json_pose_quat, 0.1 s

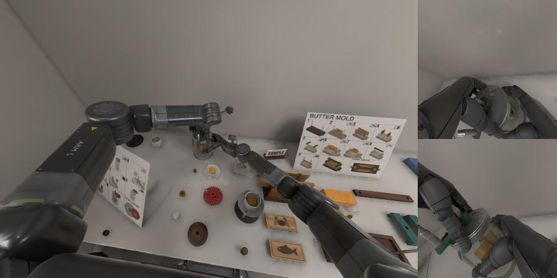R 574 96 84, -10 92 -38, 99 11 1, 96, tips 15 -9 124, 21 114 118, 4 113 122, -12 111 120, -28 107 99. L 579 106 154, 0 0 -100, -79 -62 0, 96, tips 15 9 124, 20 -104 125, 3 -101 126, -13 -97 121, -28 -97 106. Base. Head 7 46. Camera 73 11 651, 69 9 -72, 12 -99 0
{"right": {"position": [0.574, 0.096, 0.084], "rotation": [0.414, -0.552, -0.619, -0.375], "gripper": 0.096, "thumb": [0.015, -0.009, 0.124], "index": [0.021, 0.114, 0.118], "middle": [0.004, 0.113, 0.122], "ring": [-0.012, 0.111, 0.120], "little": [-0.028, 0.107, 0.099]}, "left": {"position": [0.579, 0.106, 0.154], "rotation": [0.001, -0.899, 0.437, -0.001], "gripper": 0.096, "thumb": [0.015, 0.009, 0.124], "index": [0.020, -0.104, 0.125], "middle": [0.003, -0.101, 0.126], "ring": [-0.013, -0.097, 0.121], "little": [-0.028, -0.097, 0.106]}, "base": [0.000, 0.000, 0.000], "head": [0.124, 0.799]}

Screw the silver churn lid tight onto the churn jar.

{"right": {"position": [0.575, 0.095, 0.084], "rotation": [0.416, -0.552, -0.618, -0.374], "gripper": 0.092, "thumb": [0.015, 0.042, 0.123], "index": [0.020, 0.091, 0.124], "middle": [0.004, 0.093, 0.125], "ring": [-0.012, 0.099, 0.123], "little": [-0.028, 0.107, 0.100]}, "left": {"position": [0.580, 0.106, 0.151], "rotation": [0.000, -0.850, 0.526, 0.002], "gripper": 0.081, "thumb": [0.017, -0.052, 0.120], "index": [0.020, -0.070, 0.129], "middle": [0.004, -0.081, 0.125], "ring": [-0.012, -0.089, 0.122], "little": [-0.027, -0.096, 0.106]}, "head": [0.124, 0.796]}
